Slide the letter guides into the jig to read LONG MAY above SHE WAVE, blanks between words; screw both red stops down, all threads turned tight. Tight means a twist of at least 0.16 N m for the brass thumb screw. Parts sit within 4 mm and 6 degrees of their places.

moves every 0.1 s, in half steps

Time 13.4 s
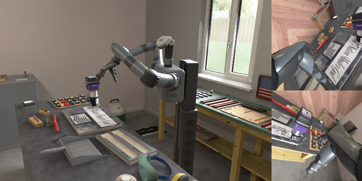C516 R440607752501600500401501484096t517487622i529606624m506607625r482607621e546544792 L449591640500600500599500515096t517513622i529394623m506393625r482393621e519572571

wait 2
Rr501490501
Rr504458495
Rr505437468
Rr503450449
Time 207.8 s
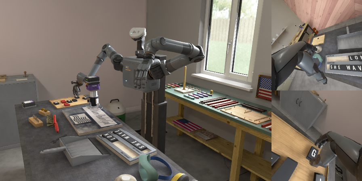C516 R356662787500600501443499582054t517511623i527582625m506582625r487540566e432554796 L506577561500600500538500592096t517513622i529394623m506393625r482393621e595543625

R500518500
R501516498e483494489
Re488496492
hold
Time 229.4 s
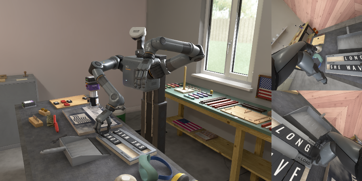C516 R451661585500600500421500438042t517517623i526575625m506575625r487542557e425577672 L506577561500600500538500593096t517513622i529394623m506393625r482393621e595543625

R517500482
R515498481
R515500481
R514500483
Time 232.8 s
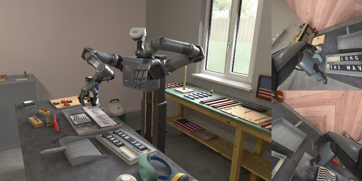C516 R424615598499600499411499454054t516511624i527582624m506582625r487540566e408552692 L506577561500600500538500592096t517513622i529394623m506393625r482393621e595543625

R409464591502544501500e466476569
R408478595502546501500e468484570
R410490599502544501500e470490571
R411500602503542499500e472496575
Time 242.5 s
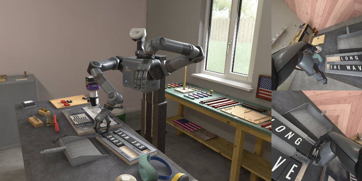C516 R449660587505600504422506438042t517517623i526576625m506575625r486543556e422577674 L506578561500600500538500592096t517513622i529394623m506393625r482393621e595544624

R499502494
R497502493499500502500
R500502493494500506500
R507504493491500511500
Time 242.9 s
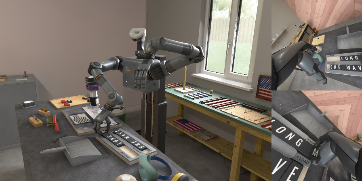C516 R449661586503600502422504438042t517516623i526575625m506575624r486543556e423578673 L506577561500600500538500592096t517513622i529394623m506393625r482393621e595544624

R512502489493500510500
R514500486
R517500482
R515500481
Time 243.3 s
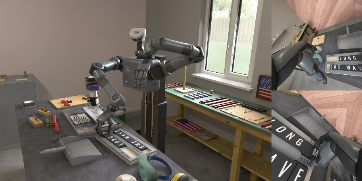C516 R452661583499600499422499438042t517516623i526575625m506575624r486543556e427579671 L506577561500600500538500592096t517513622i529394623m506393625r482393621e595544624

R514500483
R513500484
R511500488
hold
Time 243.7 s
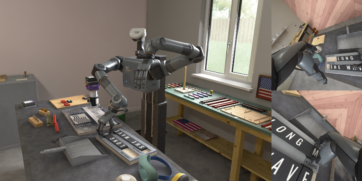C516 R455661579499600499422499438042t517516623i526575625m506575624r486543556e431580669 L506577561500600500538500592096t517513622i529394623m506393625r482393621e595544624

hold
R500500500
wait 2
Rt500510498i500495499m500495499
Rt500504500i500498500m500498500
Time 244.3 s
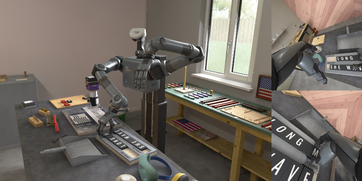C516 R455662579499600499422499438042t517516623i526575625m506575624r486543556e431581669 L506577561500600500538500592096t517513622i529394623m506393625r482393621e595544624

Rt500499500i500501500m500501500
Rt500499500m500501500
Rt500499500i500502500m500502500
Rt500498500i500503500m500502500
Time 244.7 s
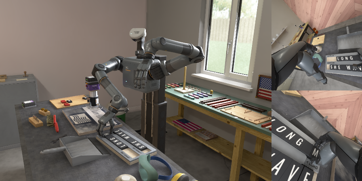C516 R455662579499600499422499438047t517514623i526577625m506577625r486543556e431581669 L506577561500600500538500592096t517513622i529394623m506393625r482393621e595544624

Rt500496500i500505500m500505500r500499502
Rr500499505
Rt500498500r500499505
Rr500499505
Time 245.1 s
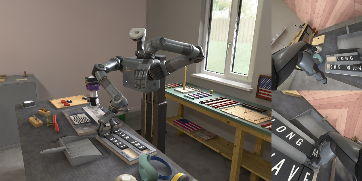C516 R455662579499600499422499438054t517511623i527582625m506582625r487542561e431581669 L506577561500600500538500592096t517513622i529394623m506393625r482393621e595544624

Rt500501500r500499505
R499492502r500499504
R499478502r500499503
R499444502e491460503
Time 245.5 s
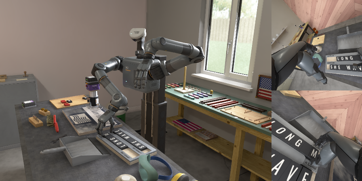C516 R455658579499600499422499438054t517512623i527582625m506582625r487540566e430580669 L506577561500600500538500592096t517513622i529394623m506393625r482393621e595544624

R495410504
R477388509
R463382516500498500500
R446382527500490500500e445428547
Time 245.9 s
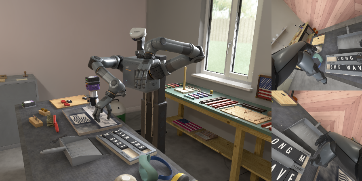C516 R449635581499600499423498437054t517512623i527582625m506582625r487540566e424567673 L506577561500600500538500592096t517513622i529394623m506393625r482393621e595544625

R433388535500484500500
R424398546502474501500
R420408555502464501500
R416424569501452498500e423464619
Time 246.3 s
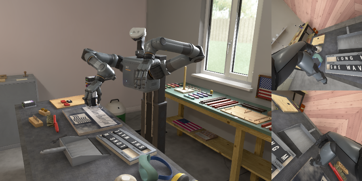C516 R433614591498600498439498421054t517512623i527582625m506582625r487540566e409555690 L506577561500600500538500592096t517513622i529394623m506393625r482393621e595544625

R412442581501444498500e429474635
R412464593500438500500
R414482601500436500500
R417500606503440499500
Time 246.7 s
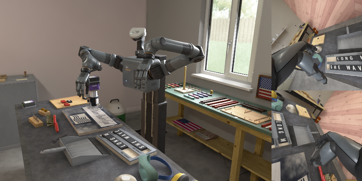C516 R415606611499600497479497402054t517512623i527582625m506582625r487540566e395552721 L506577561500600500538500592096t517513622i529394623m506393625r482393621e595544625

R424514608503444499500
R430526609501448498500e499510617
R431530610501454498500e508510606
R433534612503460499500e515512594
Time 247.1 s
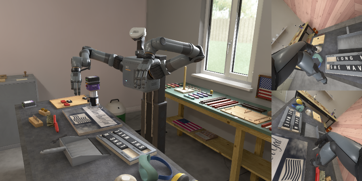C516 R401611632500600497512497401054t517512623i527582625m506582625r487540566e395555747 L506577561500600500538500592096t517513622i529394623m506393625r482393621e595543625

R435538615503464499500e518516584
R438540615501468498500e522512575
R439542613501472498500
R441542614504474498500
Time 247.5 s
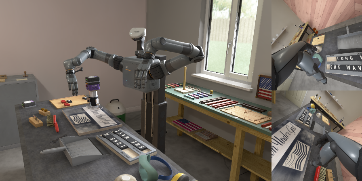C516 R386619659500600497537497407054t517512623i527582625m506582625r487540566e400557764 L506577561500600500538500592096t517513622i529394623m506393625r482393621e595544625

R442540615504478498500
R444540617503482499500
R443540618503484499500
R445538619501486498500
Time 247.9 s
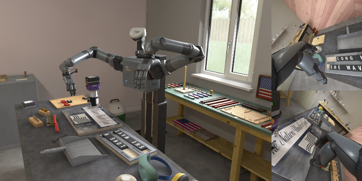C516 R374627684501600498550498413054t517512623i527582625m506582625r487540566e405558775 L506577561500600500538500592096t517513622i529394623m506393625r482393621e595544625

R447538619501488498500
R447536619503490499500
R449534620503492499500
R451532621503492499500
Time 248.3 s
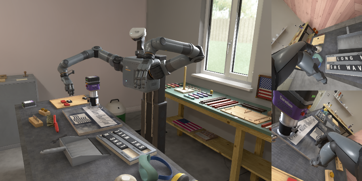C516 R363635710501600498555498417054t517512623i527582625m506582625r487540566e410558780 L506577561500600500538500592096t517513622i529394623m506393625r482393621e595544625

R451532621
R454534620500496500500
R455540622500496500500
R457554618
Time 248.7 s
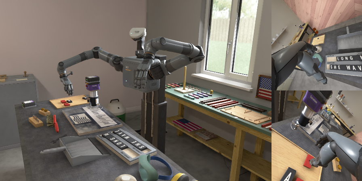C516 R353643736502600498558497419054t517512623i527582625m506582625r487540566e410559781 L506577561500600500538500592096t517513622i529394623m506393625r482393621e595544625

R461566609502498501500e474526481
R470568588502498501500
R478560562502498501500
R490548537
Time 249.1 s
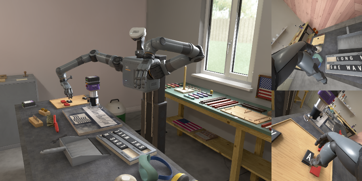C516 R348655752502600498559497419054t517512623i527582625m506582625r487540566e405566777 L506577561500600500538500592096t517513622i529394623m506393625r482393621e595543625

R494530516
R499514504
hold
R500500500
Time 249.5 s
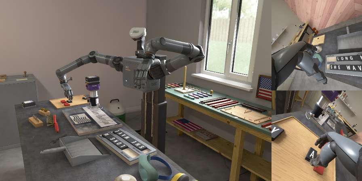C516 R347660754502600498559498419054t517512623i527582625m506582625r487540566e404568776 L506577561500600500538500592096t517513622i529394623m506393625r482393621e595543625

hold
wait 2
R500506500
R500514500500498500500
R500518500
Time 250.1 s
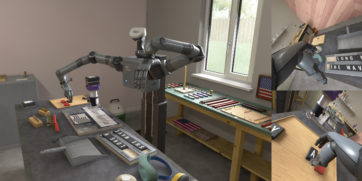C516 R347661754502600498559498420054t517512623i527582625m506582625r487540566e403569775 L506577561500600500538500592096t517513622i529394623m506393625r482393621e595543625

R500518500
R500518500
R500516500
hold
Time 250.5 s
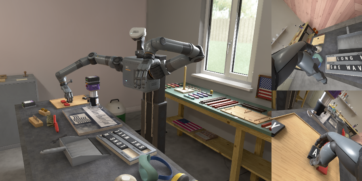C516 R347665754502600498560498420054t517512623i527582625m506582625r487540566e402571774 L506577561500600500538500592096t517513622i529394623m506393625r482393621e595543625

R500502500
R500500500
hold
Rt500503500i500497500m500497500
Rt500505500i500495500m500495500
Rt500505500m500495500
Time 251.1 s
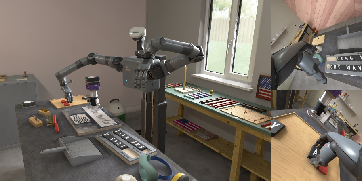C516 R347665754502600498560498420047t517515624i526578625m506578625r487540566e402572774 L506577561500600500538500592096t517513622i529394623m506393625r482393621e595543625

Rt500504500i500495500m500495500
Rt500499500i500495500m500495500
Rt500502500i500499500m500499500
Rt501508499i500499500m500498499r500500499
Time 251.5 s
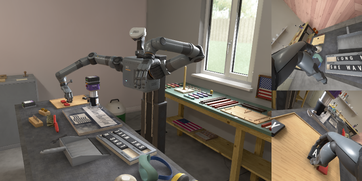C516 R347665754502600498560498420045t517514624i526576625m506576625r487540566e402572774 L506577561500600500538500592096t517513622i529394623m506393625r482393621e595543625

Rt501514498i500497499m500497498r500500497
R500498500t501514498i500495499m500495498
R500488500t501514498i499493499m500492498r500500497
R500474500t501513498r500500497
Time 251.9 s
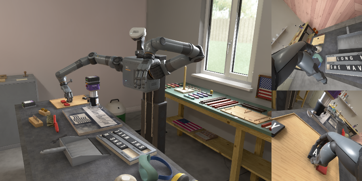C516 R347664754502600498560498420043t517517623i526576625m506577624r487540563e402571774 L506577561500600500538500592096t517513622i529394623m506393625r482393621e595543625

R501446496r500500497
R502422487500502500500r500500497
R504422462500506500500
R507438432500508500500r500501497
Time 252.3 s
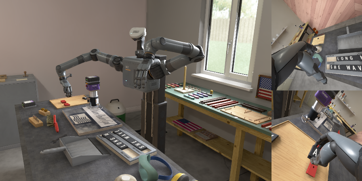C516 R347649748501600499557498418043t517517623i526576625m506577625r487540559e406564778 L506577561500600500538500592096t517513622i529394623m506393625r482393621e595543625

R509468400500508500500
R510490380500508500500
R514506370501508498500r500501499
R516510371502506501500e480502472
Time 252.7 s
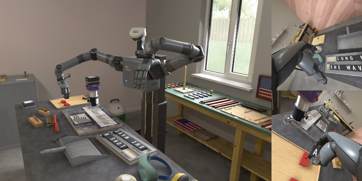C516 R350647727501600499553499415043t517517623i526576625m506577625r487541557e406563777 L506577561500600500538500592096t517513622i529394623m506393625r482393621e595543625

R522508373502504501500
R525504375499504502500
R530504376499504502500
R533502375499504502500
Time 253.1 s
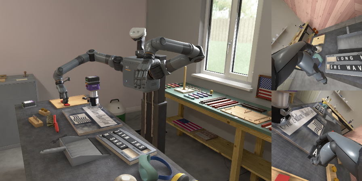C516 R356648696500600500550500414043t517517623i526576625m506577625r487542557e401564770 L506577561500600500538500592096t517513622i529394623m506393625r482393621e595544625

R537498376500504500500e478504457
R543496377500506500500e477502451
R548492378501506503500e480500451
R551492383501508503500e481502449
